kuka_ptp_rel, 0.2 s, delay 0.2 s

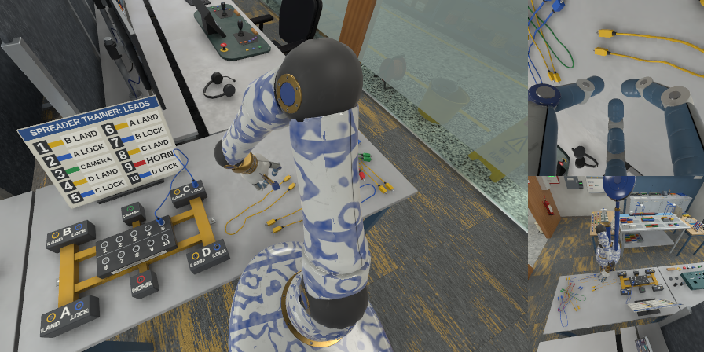R joints -1 25 22 128 -65 44 -15, 455 18 939, 26 -43 -86, 4 90 -44, 19, tips 0 -23 145, 13 8 144, -13 7 145. Torso joints 570. Base. Camera 10 135 1584, 56 -13 -81, -23 -97 0

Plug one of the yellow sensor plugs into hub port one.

PTP_REL {A1 -1.01, A2 2.36, A3 -1.56, A4 -0.13, A5 -5.26, A6 1.64, A7 -2.74}
GRIP(22.0)
SET_thumb({thumb_x 0.0, thumb_y 1.1, thumb_z 0.1})
SET_index({index_x 0.2, index_y -0.5, index_z -0.3})
SET_middle({middle_x -0.2, middle_y -0.6, middle_z -0.3})
